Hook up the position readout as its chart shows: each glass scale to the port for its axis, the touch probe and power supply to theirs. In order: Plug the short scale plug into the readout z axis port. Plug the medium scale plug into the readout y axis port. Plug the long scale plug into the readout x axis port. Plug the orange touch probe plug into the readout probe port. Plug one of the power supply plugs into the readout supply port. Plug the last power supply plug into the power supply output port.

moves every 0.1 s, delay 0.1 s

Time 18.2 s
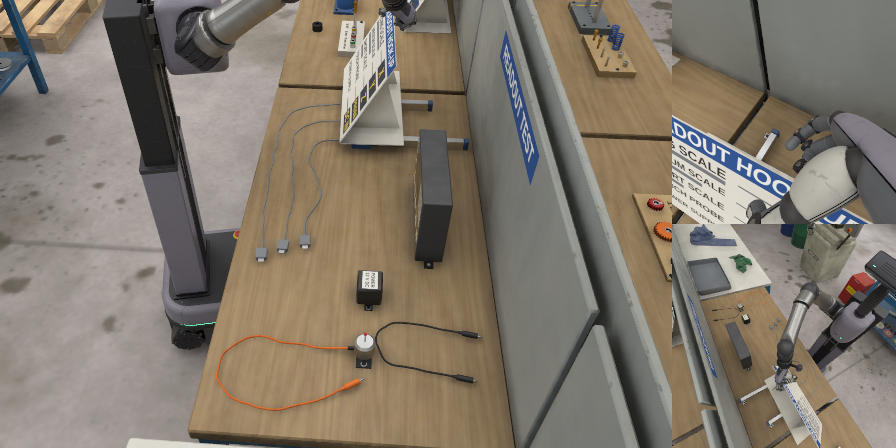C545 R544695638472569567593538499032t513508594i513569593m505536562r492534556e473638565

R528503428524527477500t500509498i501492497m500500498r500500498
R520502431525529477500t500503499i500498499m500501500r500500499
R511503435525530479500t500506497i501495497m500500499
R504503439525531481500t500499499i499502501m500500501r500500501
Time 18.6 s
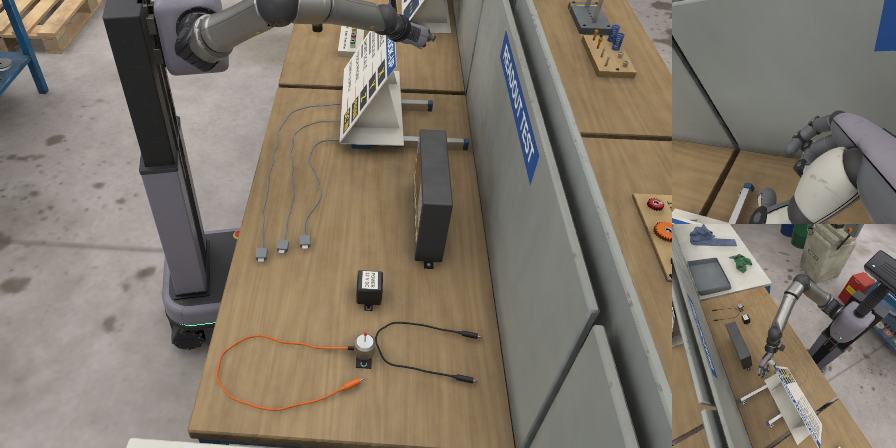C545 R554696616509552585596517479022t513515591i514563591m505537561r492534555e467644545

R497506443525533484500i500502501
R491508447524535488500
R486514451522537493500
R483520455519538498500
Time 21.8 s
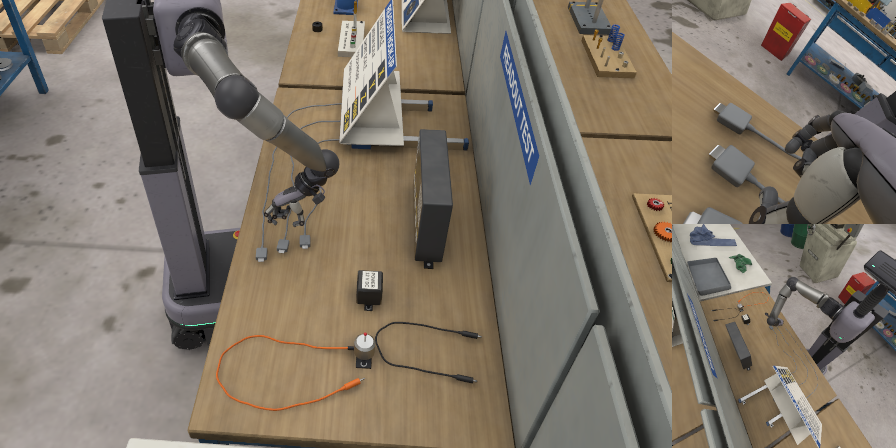C545 R467773519497596473401500513025t513514591i514565592m505537562r492534556e448675517

hold
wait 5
R500502498
R499506494499499500500
R498513488
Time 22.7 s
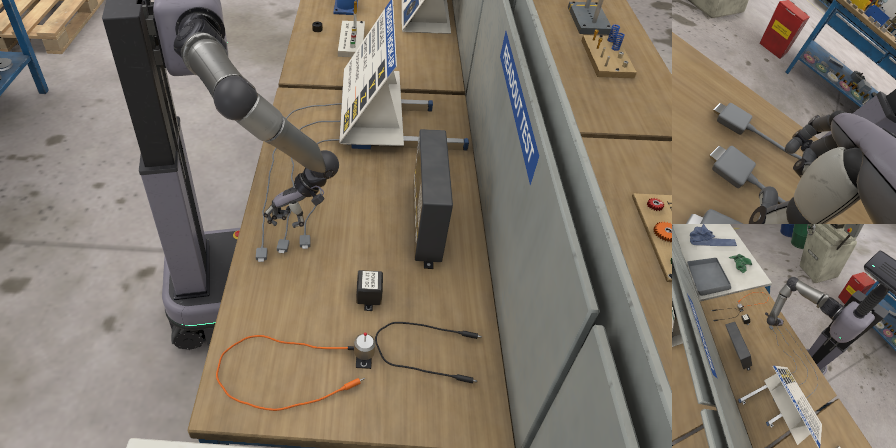C545 R467774518497596473401500513025t513514591i514565592m505537562r492534556e448676517

R497519484500498500500
R497521485
R498521489
R499517494
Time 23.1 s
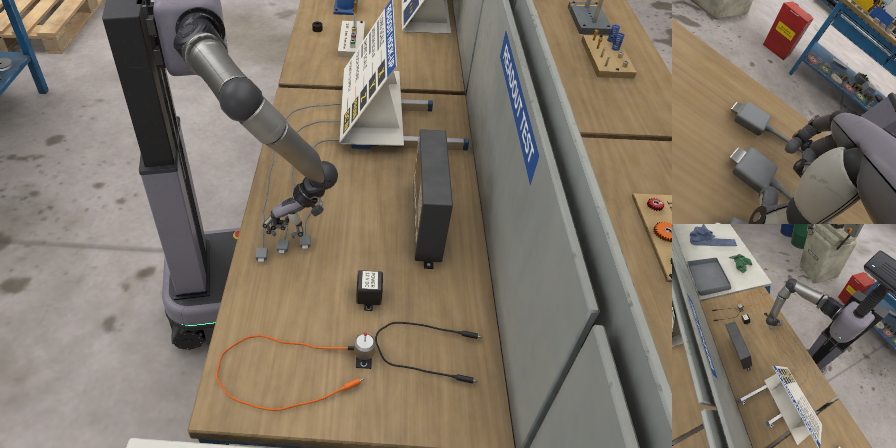C545 R467780513497596473401500511025t513514591i514565592m505537562r492534556e451678518

R499512498
R497507500
R495503501
R491501502498500500500
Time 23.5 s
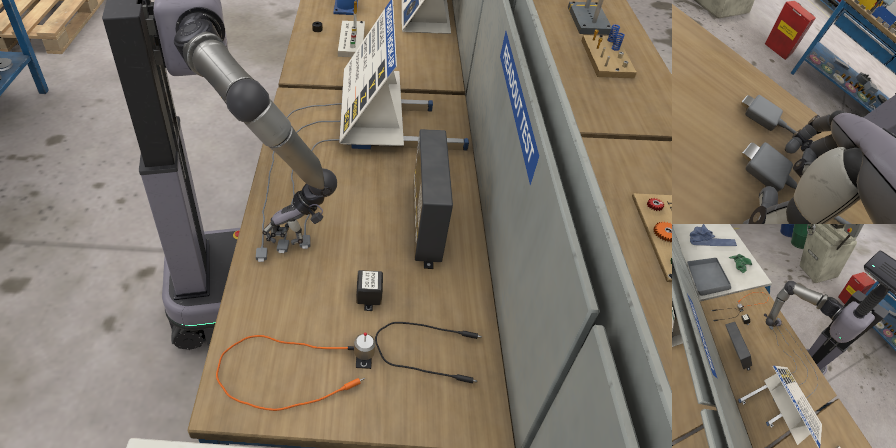C545 R466783513497596473401500511025t513514591i514565592m505537562r492534556e453679519

R490501502497500501500
R489500503492500501500
R490500503487500502500
R494500503480500502500
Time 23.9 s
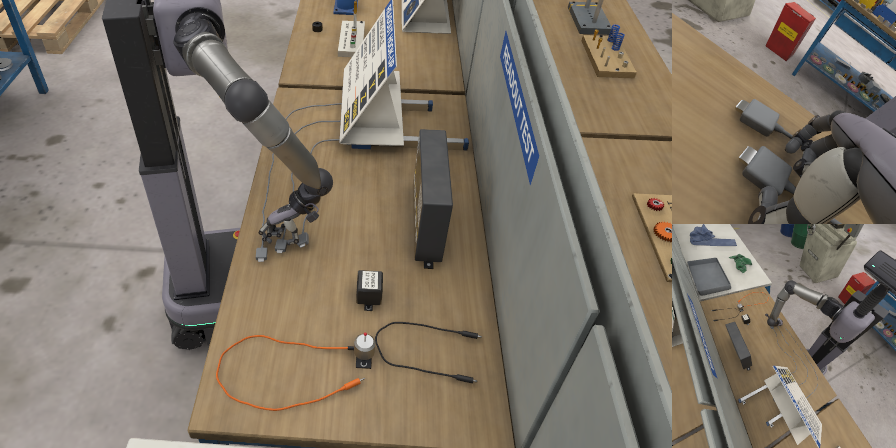C545 R463783513497594467401500511025t513514591i514565592m505537562r492534556e454679520

R498501503476500503500
R502502503474500503500
R502503503475500503500
R502502503482500502500
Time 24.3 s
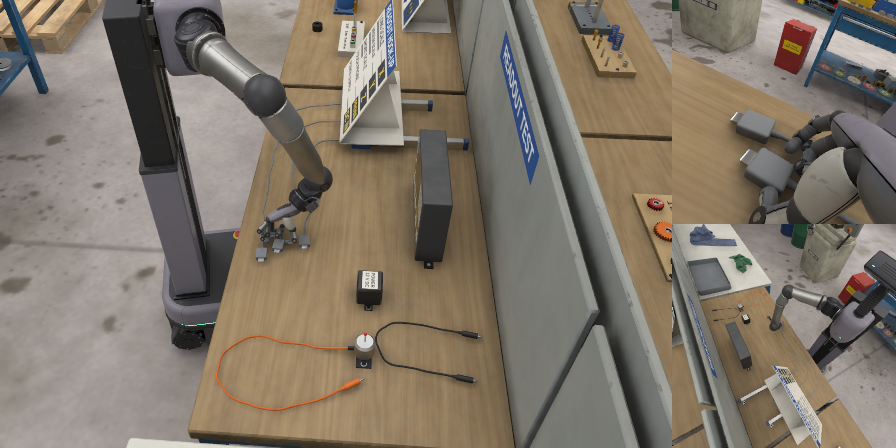C545 R463784512494584446401500511025t513514591i514565592m505537562r492534556e462680525

hold
hold
Rt501504500i500496500
Rt501505500i500495500
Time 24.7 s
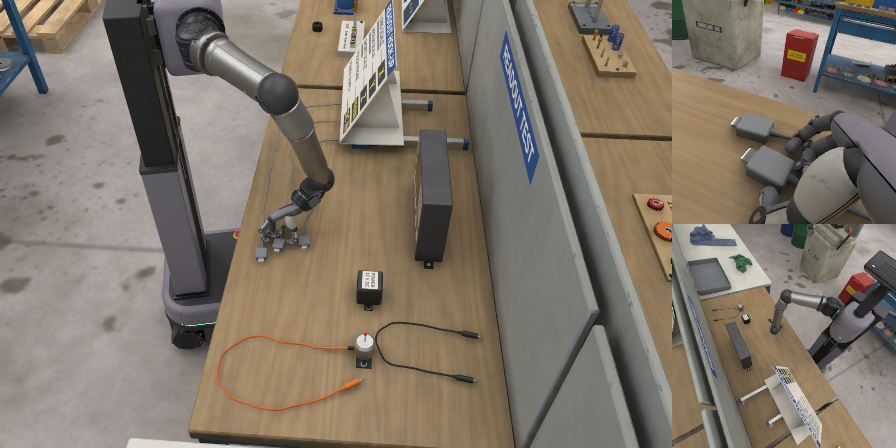C545 R463784513493577437401500511024t513514591i514564592m505537562r492534556e468682531

hold
Ri501495500
Ri501495500
Rt500501500i501495500
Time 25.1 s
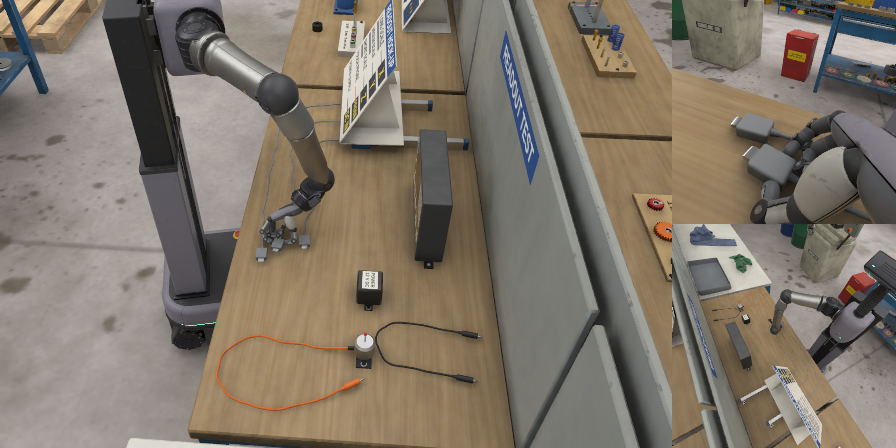C545 R463784513493577437401500511016t514519591i514558592m505537562r492534556e468682531

Ri500499500
Rt500507498i501492497m500500499r500500499
Rt501515495i502486493m500500497r500500497
Rt502520491i504481489
Ri504481489m500500497
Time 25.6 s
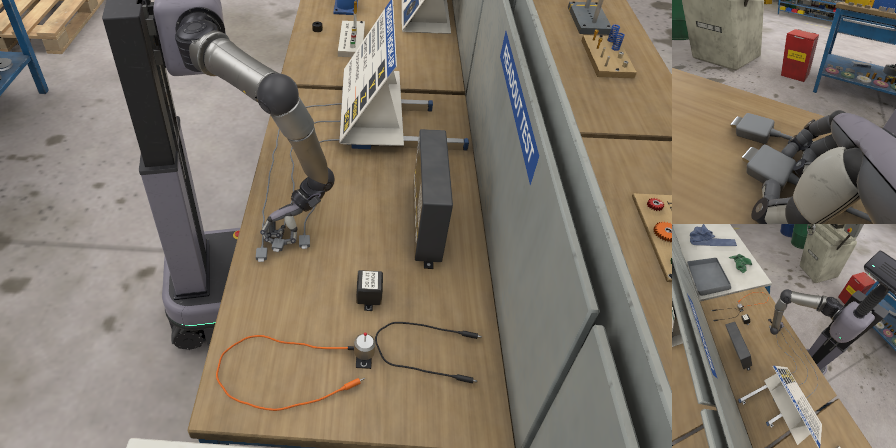C545 R463784513493577437401500511014t514520591i514556592m505537560r492534554e468682531

Rt502520491m500500497r500500498
Rr500500498
Rm500500497r500500498
hold
Rm500500498r500500498
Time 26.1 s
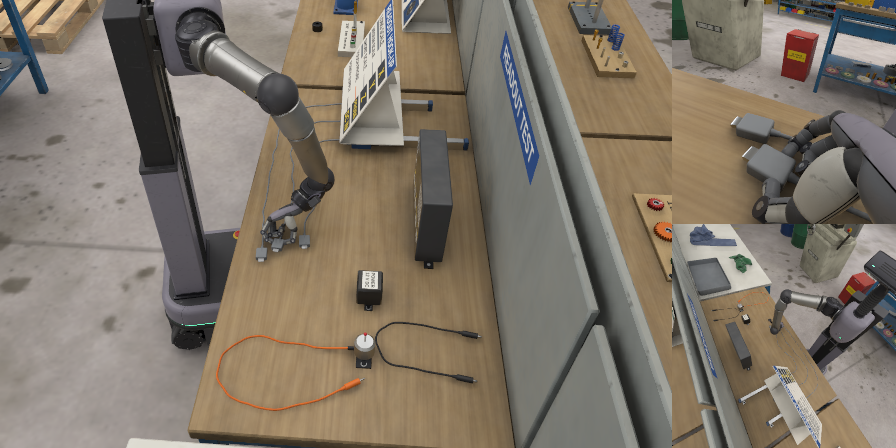C545 R463784513493577437401500511014t514520591i514556592m505537555r492534550e468682531

Rm500500498r500500498
hold
R499495500
R500489501m500501499r500501499
R502481501499499500500
R505475504499496500500
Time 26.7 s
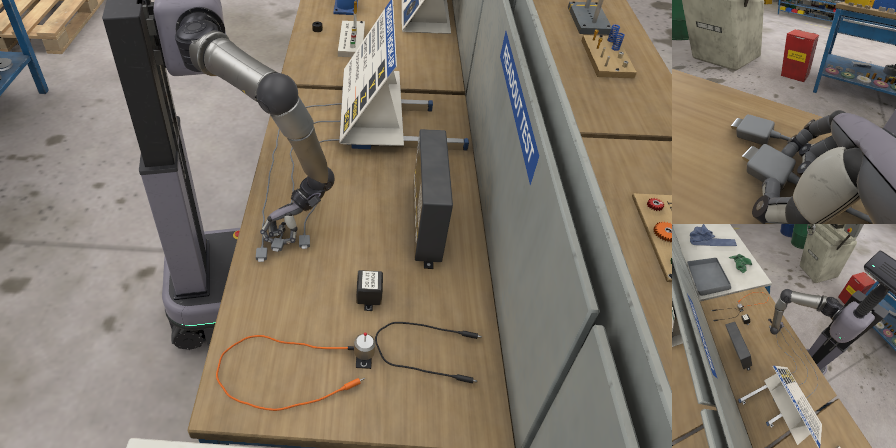C545 R463782512493577437401500511014t514521591i514556592m505537554r492534548e467681530

R514475507499491500500
R523479511500485500500m500500499r500501499
R532484515500480501500
R538489518500476501500e516492518
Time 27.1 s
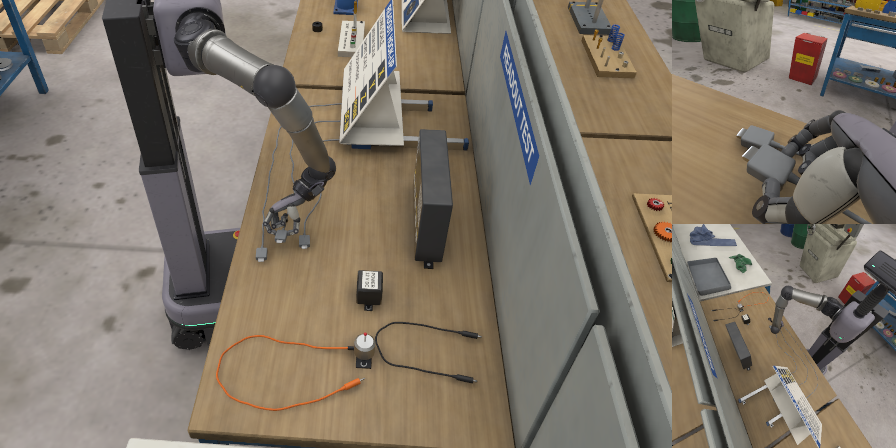C545 R466776514498577436400500504014t514521591i514556592m505538553r492535548e467676530

R541492519500474501500
R542493519500474501500
R542493519500473501500
R542493520500473500500
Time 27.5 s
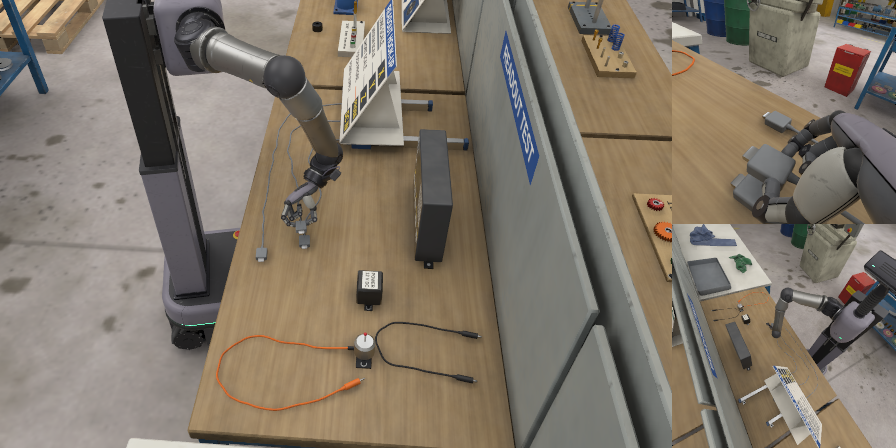C545 R479773519513577438403499478014t514521591i514556592m505538552r492536547e473674536

R543493519500473500500
R543494519500473500500
R543493519500474501500
R543493519500473501500
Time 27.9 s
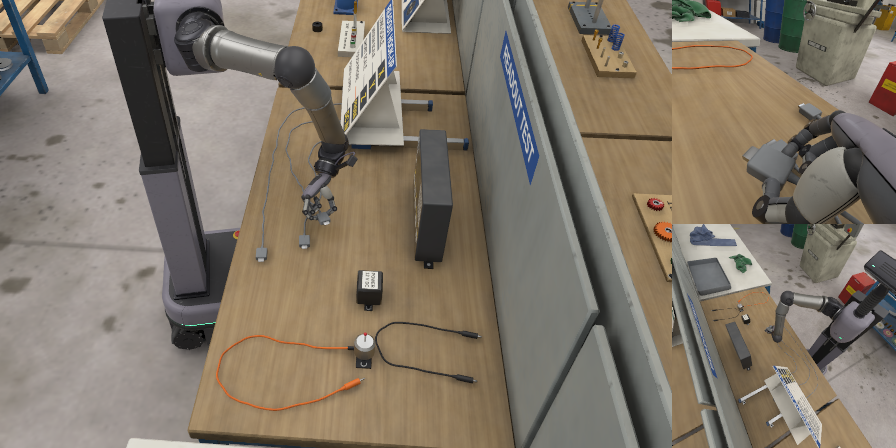C545 R495771526532577445415498448014t514521591i514556592m505538552r492536547e478672545

R543493519500473501500
R543493518500473500500
R543493518500473500500
R543493518500473500500
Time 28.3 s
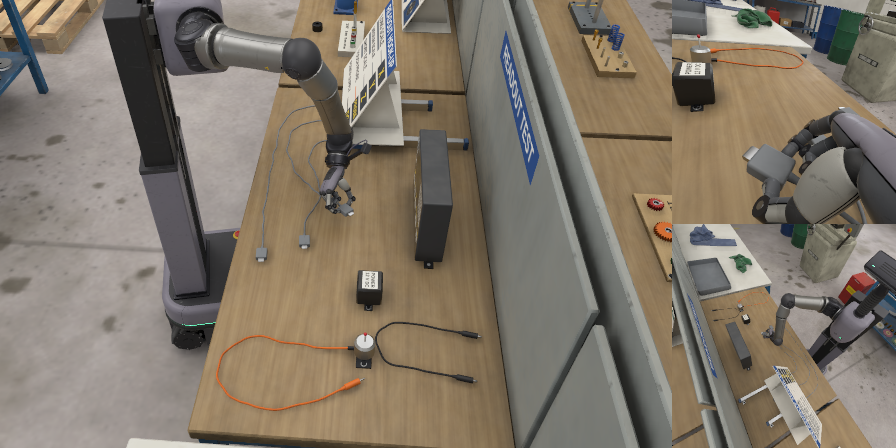C545 R509769531545578457433498426014t514521591i514556592m505538552r492536547e481670550

R543493518501473501500
R542494517501473501500
R541496514500474501500
R539499511500474500500
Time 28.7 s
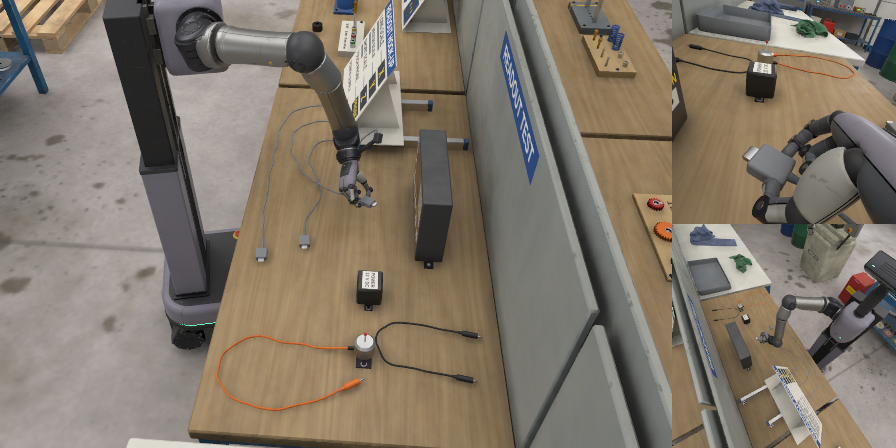C545 R523768537555579472457498410014t514521591i514556592m505538552r492536547e482669554

R537504506500474501500
R534508502500475501500
R530510499500480500500
R526509498500485500500
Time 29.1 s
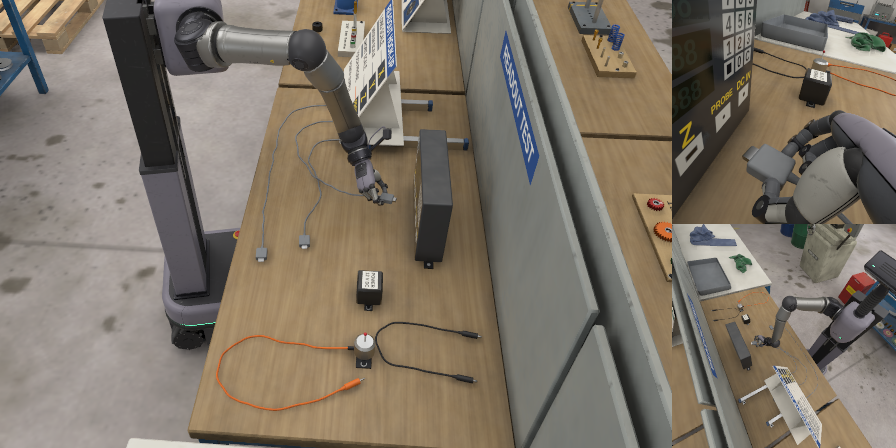C545 R535769539560579488483497401014t514521591i514556592m505538552r492536547e483670555

R520506499
R514503500
R508501500
hold
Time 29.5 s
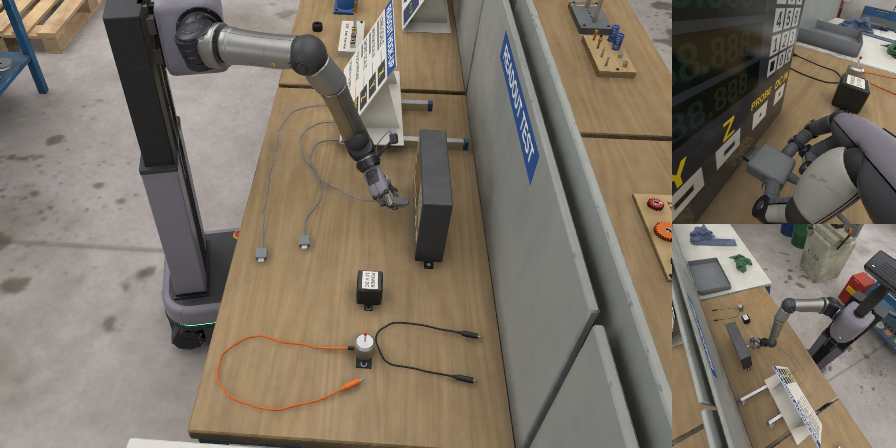C545 R541772539560579494493497400014t514521591i514556592m505538552r492536547e484673556

hold
R499499501
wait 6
R500499500501498502500
R502498500501497504500
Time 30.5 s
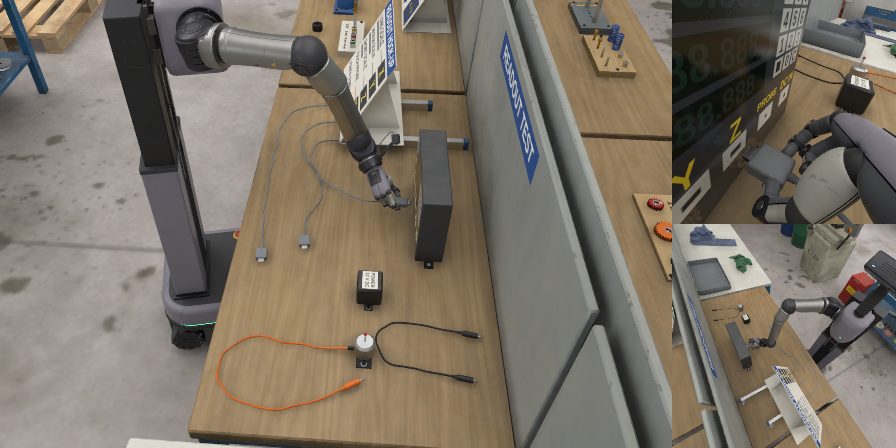C545 R542772539561579494493497400014t515521591i514556592m505538552r492536547e484673556

R504498500501496506500
R506498500501496506500
R506498500
R507498500
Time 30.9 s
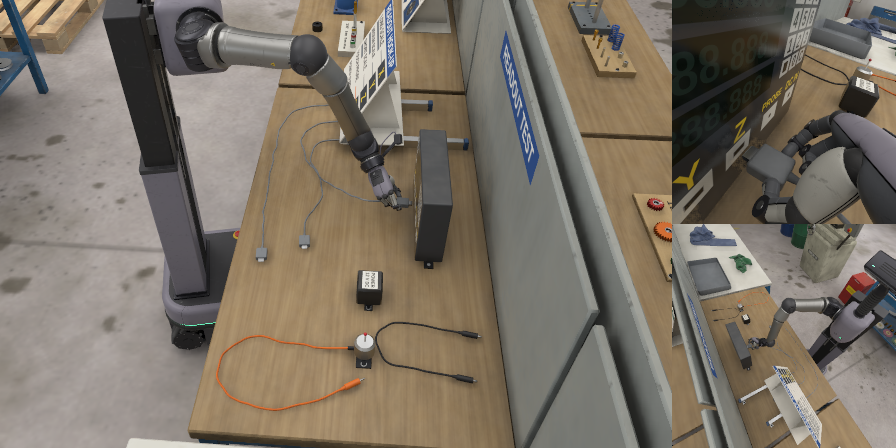C545 R543772539556583497497498400014t515521591i514556592m505538552r492536547e483672555

R507499500502501501500
R507499500503503500500
R507499501503504500500
R508499501503505500500
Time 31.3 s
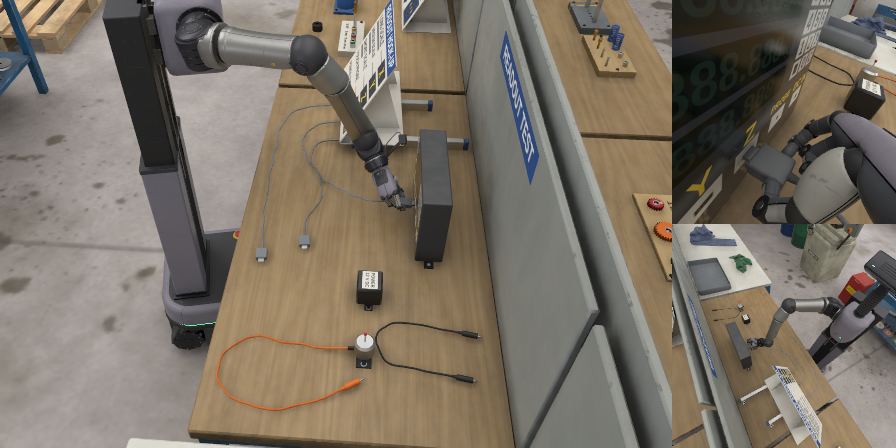C545 R545772538555584498497500400014t514521591i514556592m505538552r492536547e483673555

R510499501503504500500
R511499501
R512499501502502500500
R513499501
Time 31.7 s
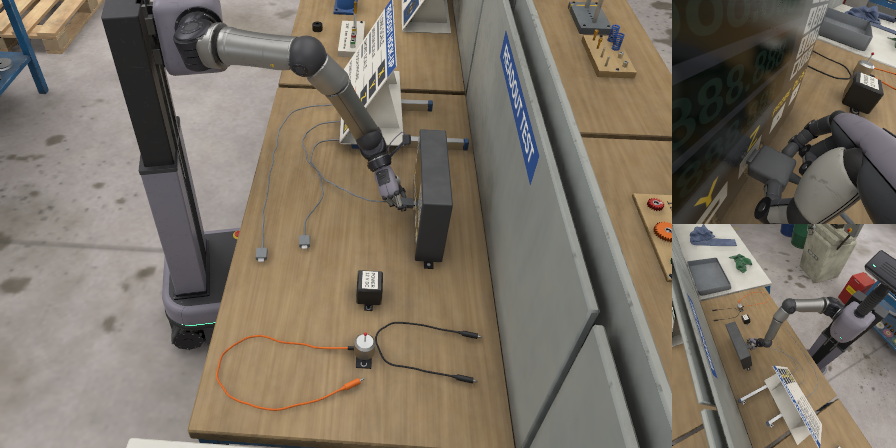C545 R546772538555584498492503400014t512521591i514557592m505538552r492536547e484674555

hold
hold
hold
hold
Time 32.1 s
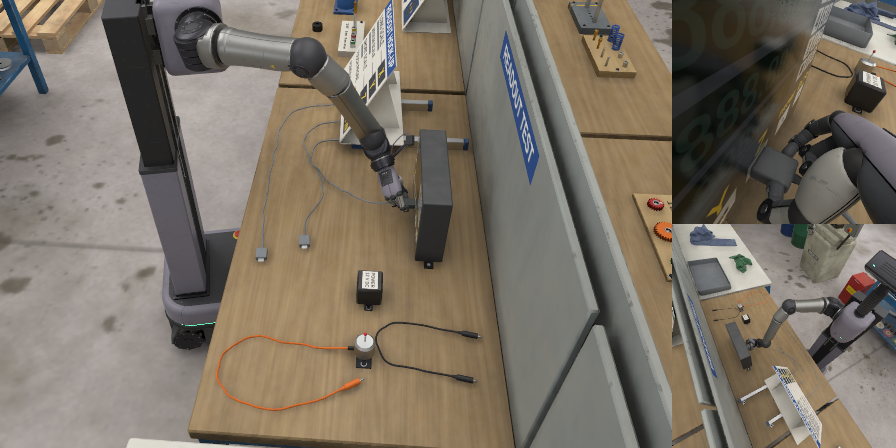C545 R548772538554584498491504401014t511521591i514557592m505538552r492536547e484675556

R505498502
R503498502
R501498502
R499498502499499499500t506519492r499501500
R497498502497496499500
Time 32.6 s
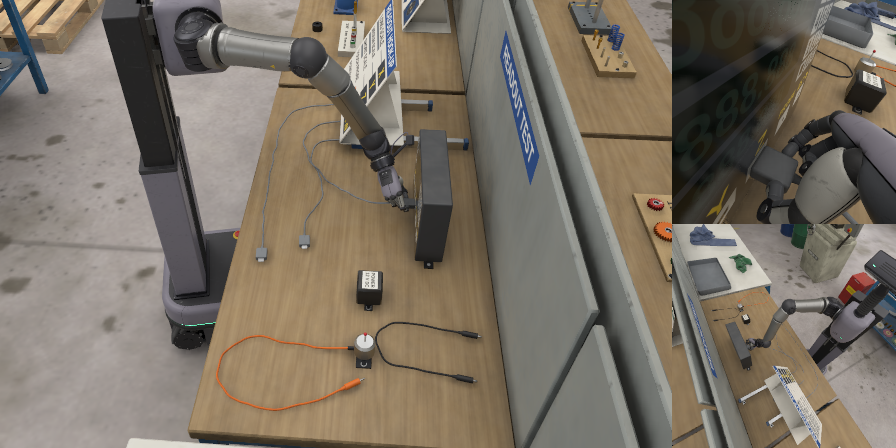C545 R548772538554584498491504401014t511521591i514557592m505538552r492536547e484674556

R495498502495492500500
R495498502495493500500
hold
hold
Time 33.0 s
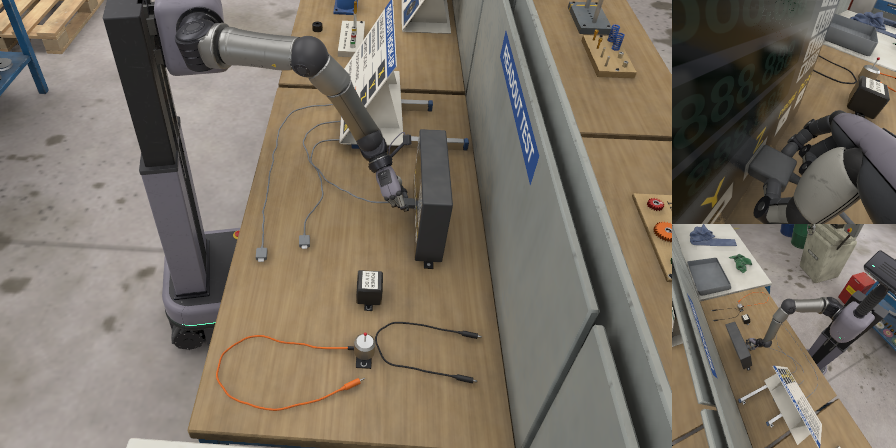C545 R547772538555584499497501400014t514521591i515557592m505538552r491537547e484673556

hold
hold
hold
hold
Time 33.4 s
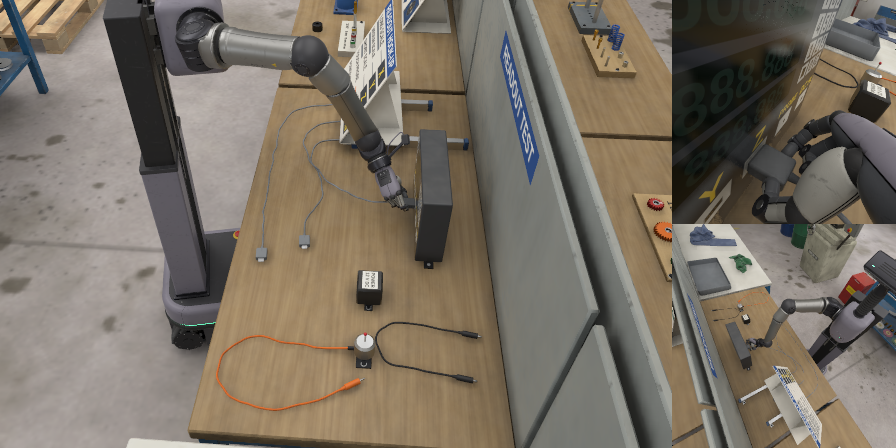C545 R547772538555584498498499400014t515521591i515556592m505538552r491537547e484673556

R501498501
R504498500
R506498500
R507499500
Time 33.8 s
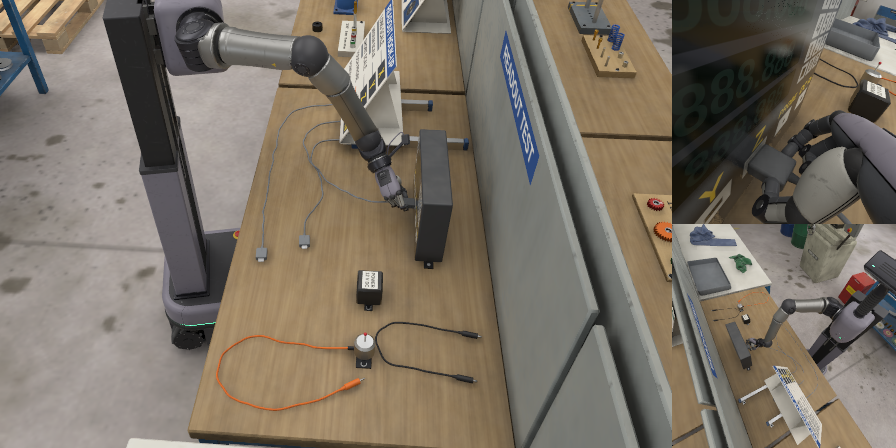C545 R547772538555584498498499400014t515521591i514556592m505538552r491537547e484673556

R507499500
hold
R504499501
R502498501t504515494i503485492
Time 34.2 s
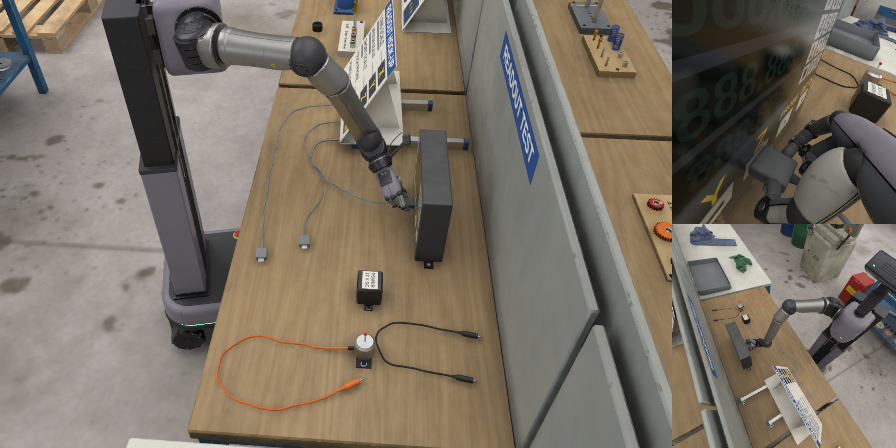C545 R548772538555584498498499400014t513521591i514556592m505538552r491537547e484674556

R501498501t501505498i501494498
Rt500499500i500501500
Rt500498500i500502500
Rt500496500i500503500
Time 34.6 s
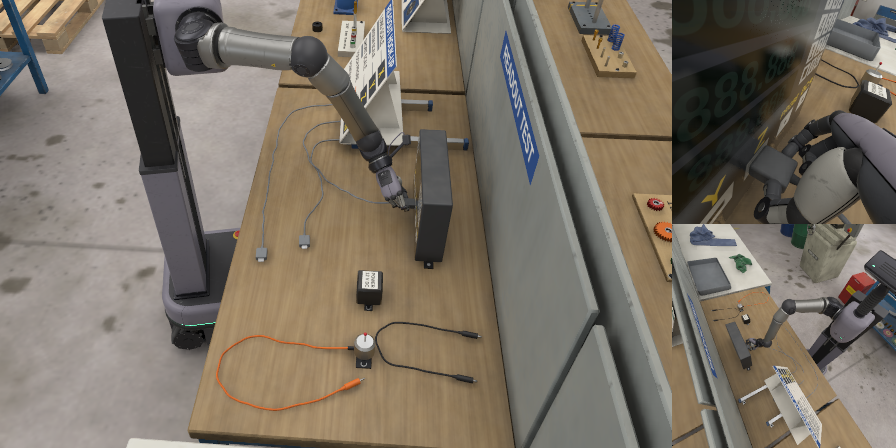C545 R548772538555584498498499400015t513520591i514558592m505538552r491537547e484674556

Rt500496500i500503500
Rt500498500
Ri499502500m500500501r500500501
Rm500499505r500499504
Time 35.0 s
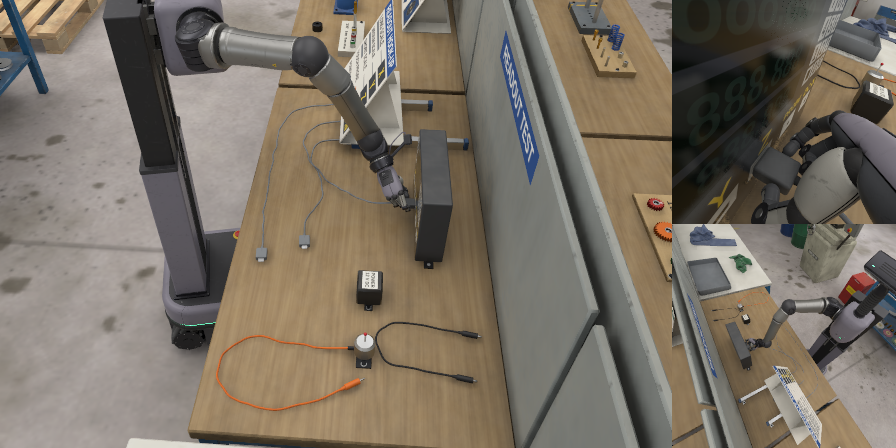C545 R548772538555584498498499400020t513517591i514561592m505538552r491537547e484674556

R497496501i500500499m500500506r501498505
R494491501t501501499m500500506r501498506
R487481502m500500505
R478473502m500499504r500499503
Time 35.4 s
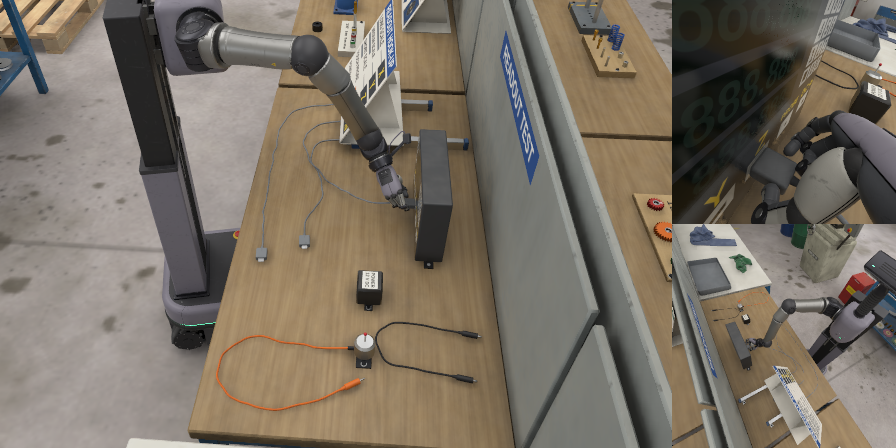C545 R547770538555584498498499400020t513517591i514561592m505537559r492534553e484673556

R465470500500503500500
R452472496499508499500t500497500i500504500
R439480490499517499500r500500501
R430490485499525498500
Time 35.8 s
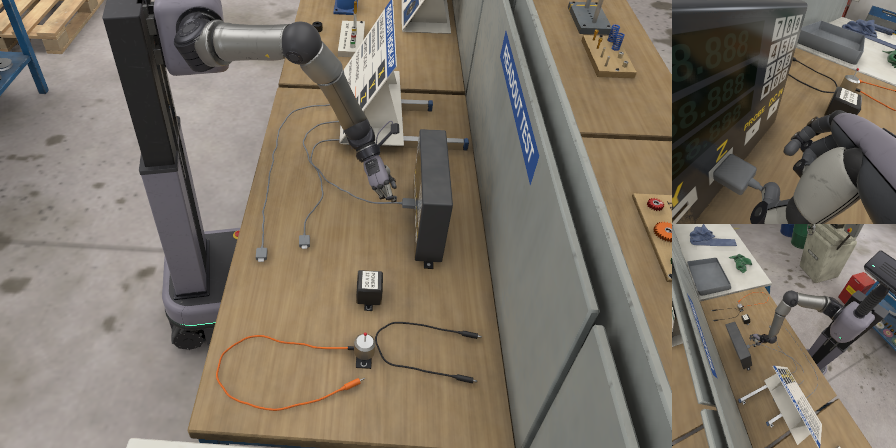C545 R534761537555583494491499400022t513516590i514564591m505536562r492534555e479661551

R424498480498532498500
R420504477498536498500
R419505475498538498500
R419506474498539498500
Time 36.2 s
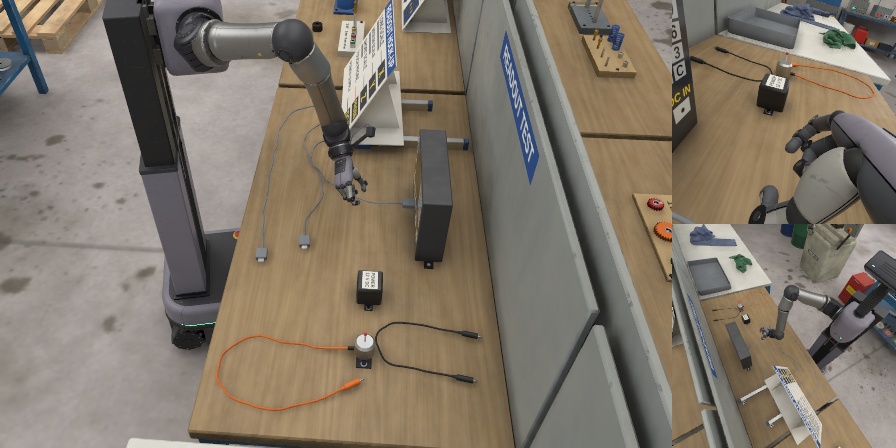C545 R514761531553582477462498407024t513515590i514565591m505536562r492534556e476659547

R419506474497539498500
R419507474497539498500
R419507474497539498500
R420507474498539498500
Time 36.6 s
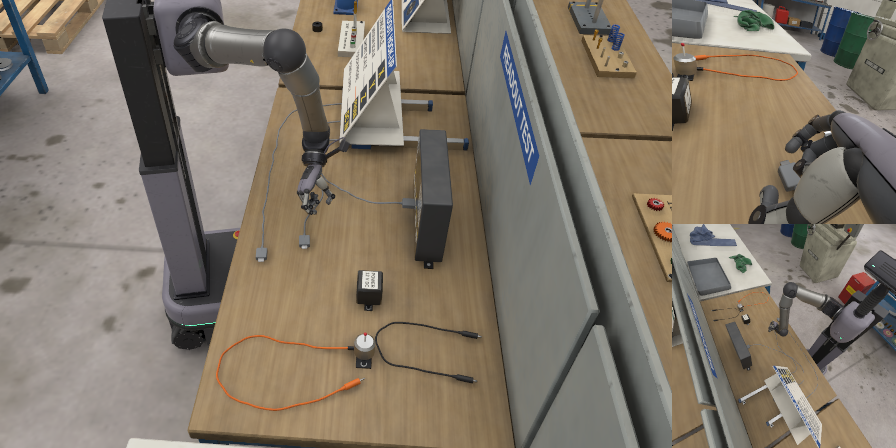C545 R485763521539580453425498434024t513515590i514565591m505536562r492534556e471662538

R421507474498539498500
R424508475498538498500
R436513479498537498500
R450518485498535499500
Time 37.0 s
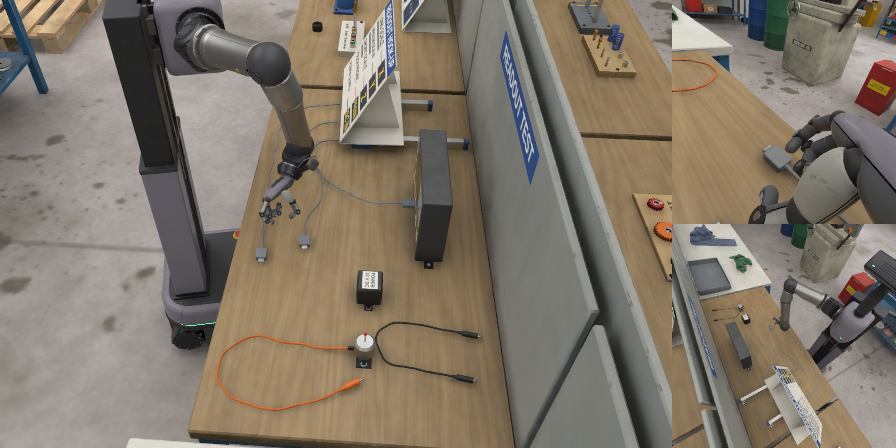C545 R461766513519578440405499469024t513515590i514565591m505536562r492534556e463665528

R470520491498529499500
R484518496499521499500e490521488
R494512499499513499500
R498506500
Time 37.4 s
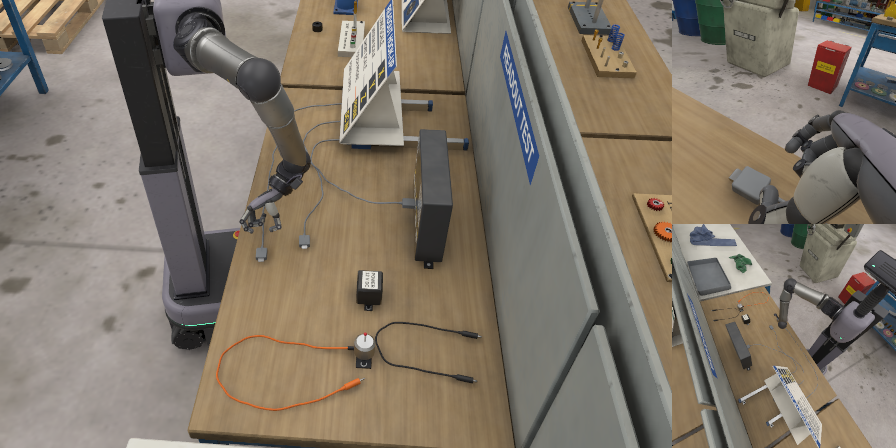C545 R453772510503577436400500496024t513515590i514565591m505536562r492534556e459671524

R500501500500502500500
hold
R500499501
hold
R500500501
R500503498
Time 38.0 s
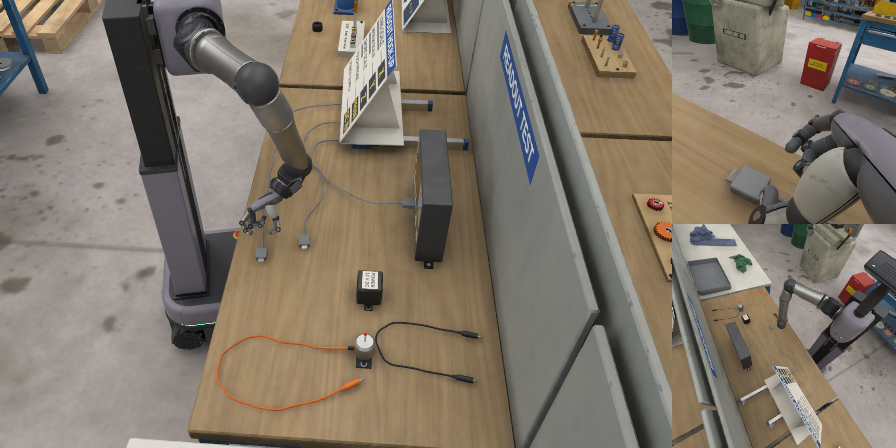C545 R453772510502577436400500498024t513515590i514565591m505536562r492534556e459671523

R500508495
R500515491
R500521488
R500524488
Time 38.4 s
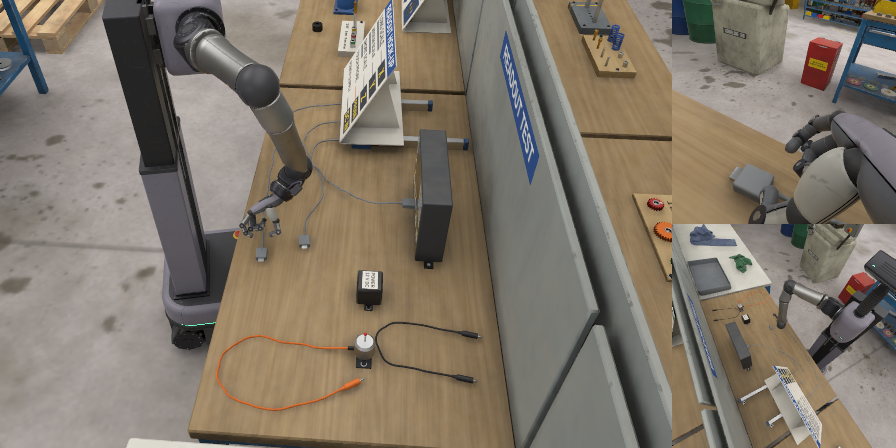C545 R453775508502577436400500498024t513515590i514565591m505536562r492534556e459675524

R500523491
R500518496
R500513499
hold
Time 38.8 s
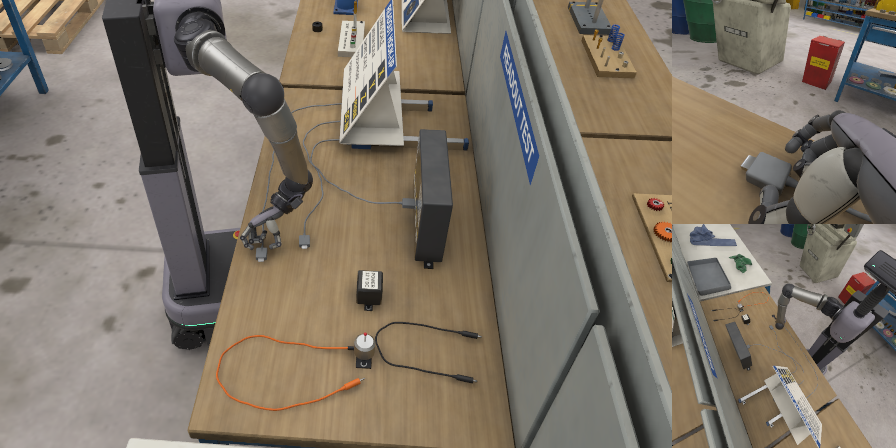C545 R453782505502577436400500498024t513515590i514565591m505536562r492534556e462680525

hold
hold
Rt500504500i500496500
Ri500495500
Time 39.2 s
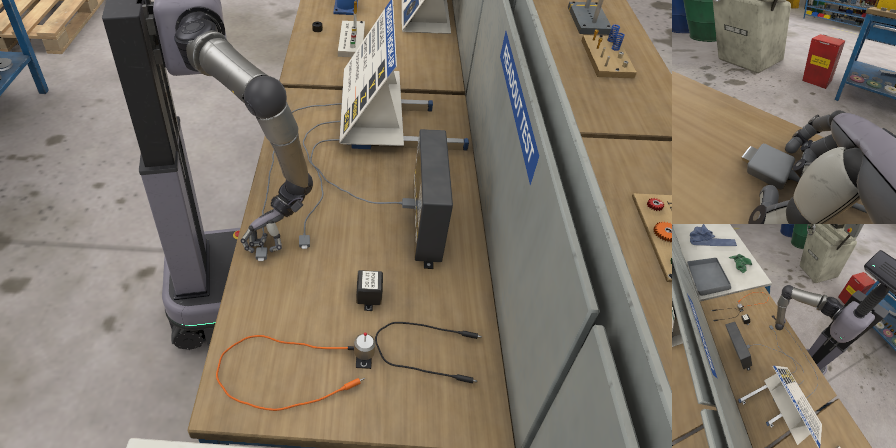C545 R453784505502577436400500498024t513515590i514565591m505536562r492534556e462681525

Ri500495500
Ri500495500
Rt501501500i501495500
Rt501502500i501495500
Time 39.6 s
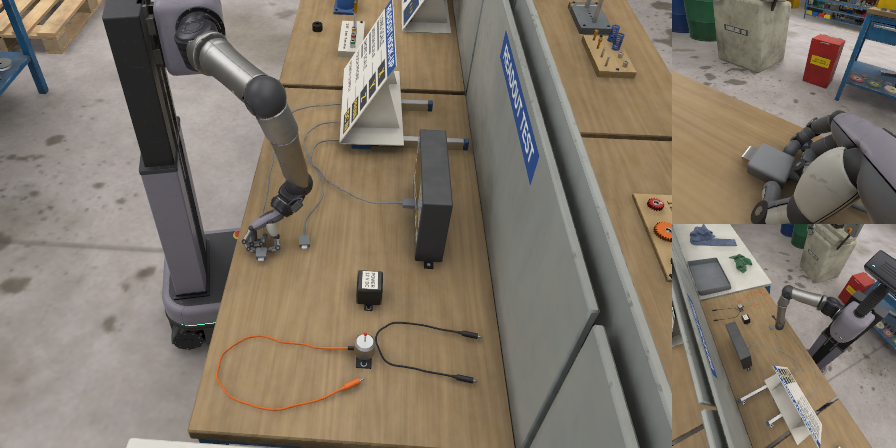C545 R453784505502577436400500498017t513518590i514559592m505536562r492534556e462681525

Rt501503500i500499500
Rt500503499i500496498
Rt501511497i502489495m500501498r500500498
Rt502517493i504482491m500500497
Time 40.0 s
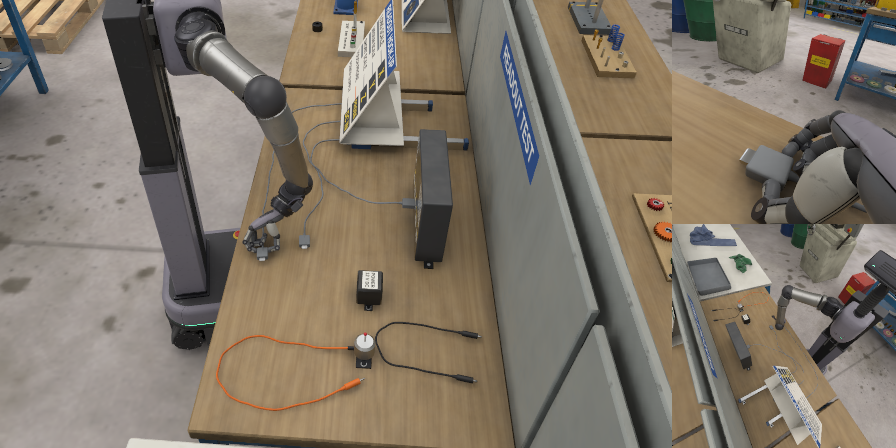C545 R453784505502577436400500498014t514520590i514557591m505536562r492534556e462681525

Rt502519492i504481490r500500497
Rm500500497
Rt502520491r500500498
Ri502481489m500500497r500500498
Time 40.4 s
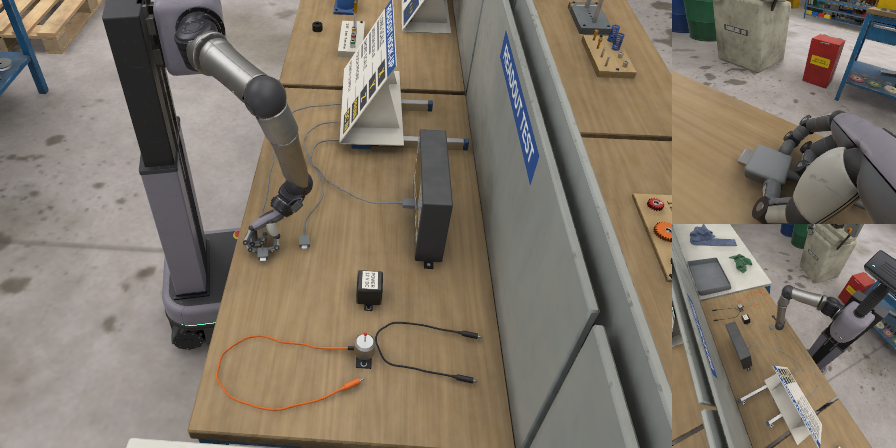C545 R453784505502577436400500498014t514520591i516556592m505536559r492534553e462681525

Rr500500498
hold
Rm500500498r500500498
hold
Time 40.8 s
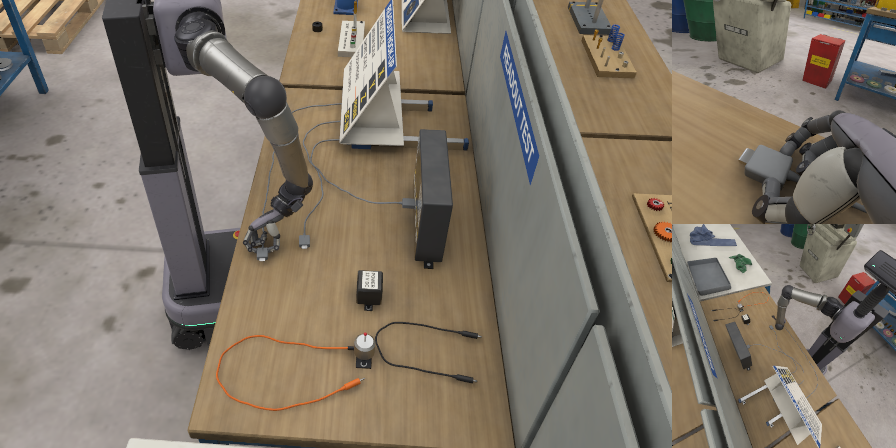C545 R453784505502577436400500498013t514521591i517556592m505536556r492534551e462681525

hold
Rm500501498r500501498
hold
hold
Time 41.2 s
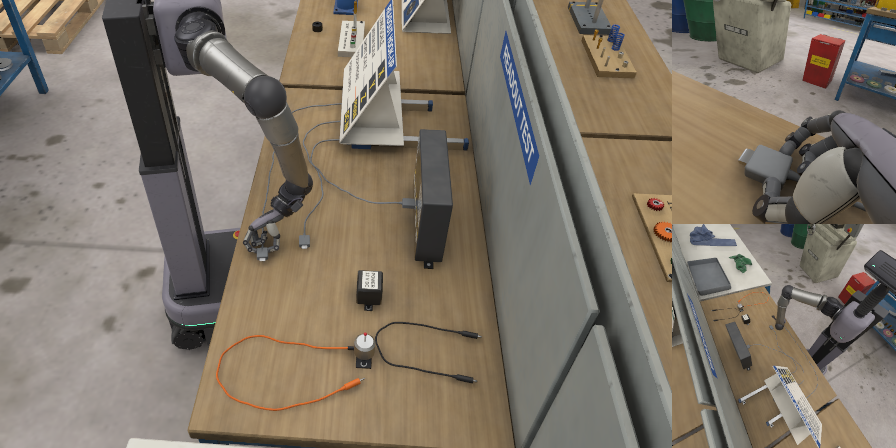C545 R453784505502577436400500498013t514521591i517556592m505537553r492535548e462681525

hold
Ri502480488r500501499
R499498501
R499494501
R500489501
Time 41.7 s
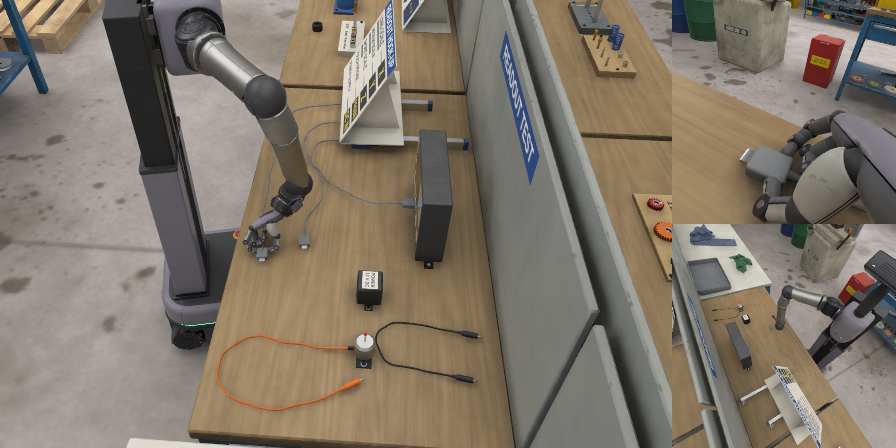C545 R453784505502577436400500498013t515521591i514556592m505537553r492536547e462680525

R503480502500499500500
R508475506500496500500
R517475512500491500500
R528480519499486500500
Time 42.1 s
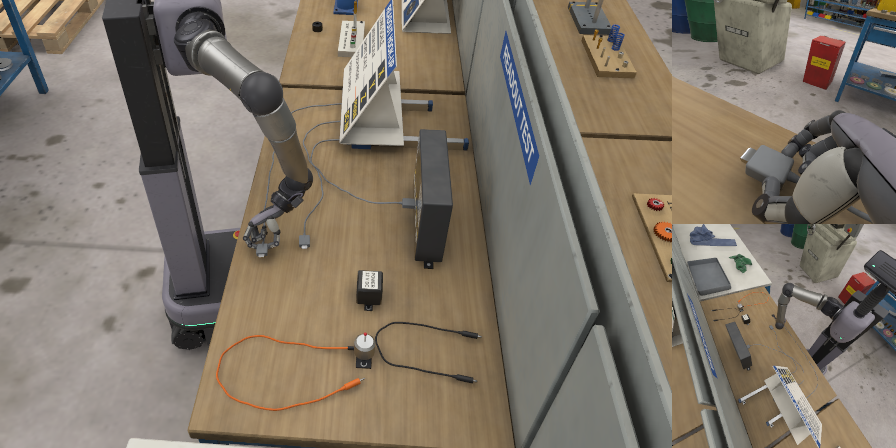C545 R454778506503577437400500496013t515521591i514556592m505537553r492536547e460675524

R538486524499481501500
R545490529499478501500
R548493531500476501500
R549494532500475501500
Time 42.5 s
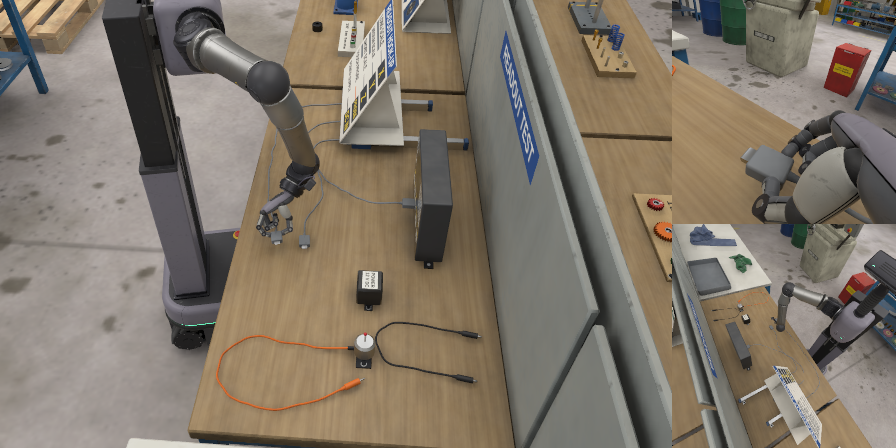C545 R464774512513577437402500479013t515521591i514556592m505537553r492536547e465673529

R549494532500474501500
R549493532500474501500
R549493532501475501500
R550494532501475500500
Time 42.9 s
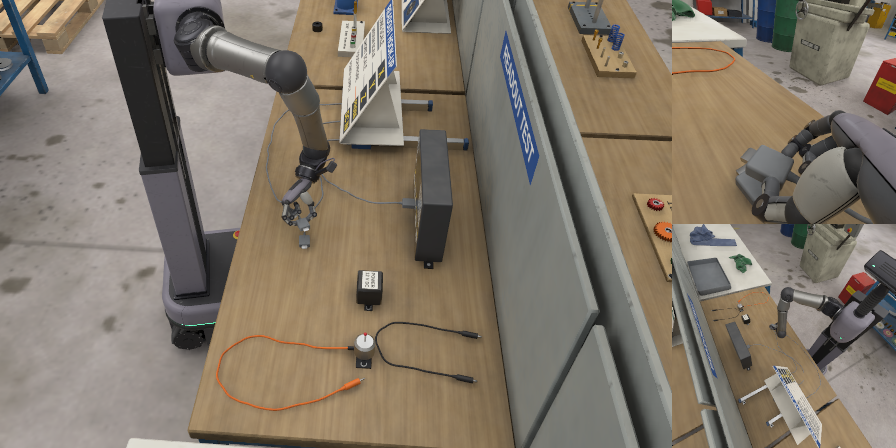C545 R480772521528577443411498454014t515521591i514556592m505537553r492536547e474672538

R550494531500475500500
R550494531500474500500
R549494532500474501500
R550493532500475501500t500519491
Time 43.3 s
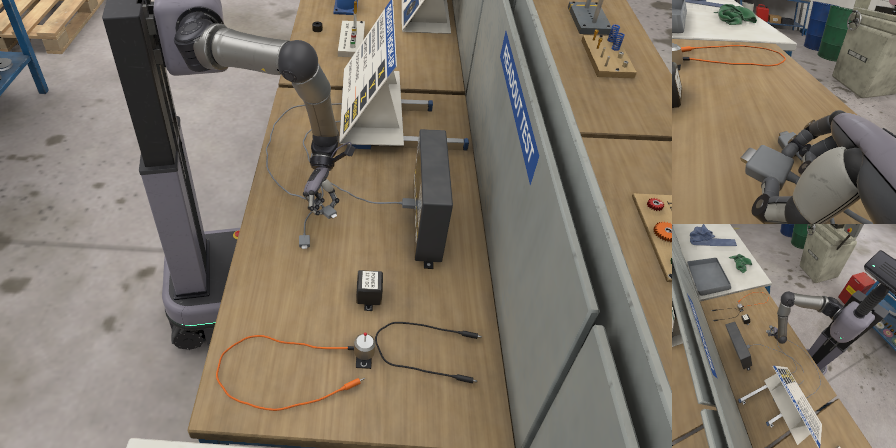C545 R499770532544578455429498429014t515521591i514556592m505537553r492536547e480670549

R550493531500475501500
R550493531500475500500
R550493531500474500500
R549494530500474500500
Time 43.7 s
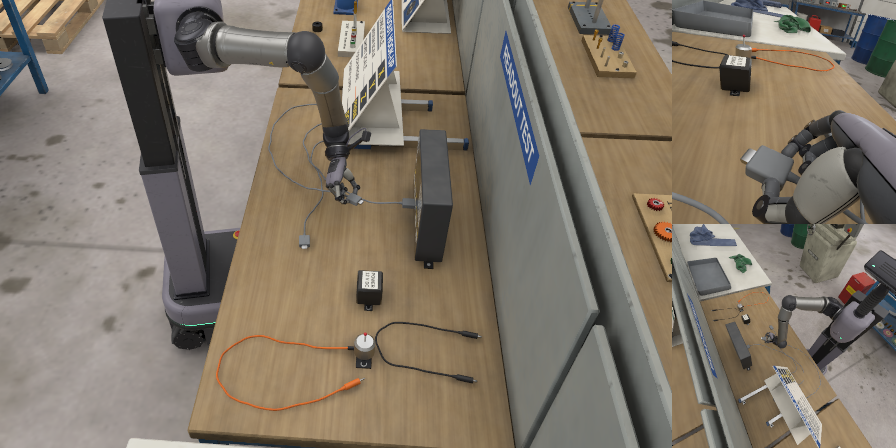C545 R513769541552578466448498415014t514521591i514556592m505537553r492536547e483669554

R548497527500474501500
R547501521501475501500
R544506513501476501500
R539509506500479500500
